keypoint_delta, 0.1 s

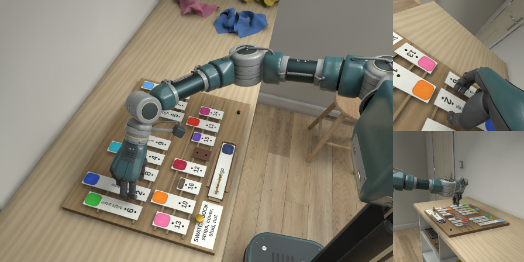R -106 757 452, 0 100 0, -31 0 -95, 42, tips 15 18 125, 24 75 125, 7 76 126, -10 40 66, -21 39 60. Base. Camera 815, 6 75 65, 100 -7 0

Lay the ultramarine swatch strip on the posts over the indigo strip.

R497511500498499505501499495t500500500i500500500r500500500l500500500 B500500500
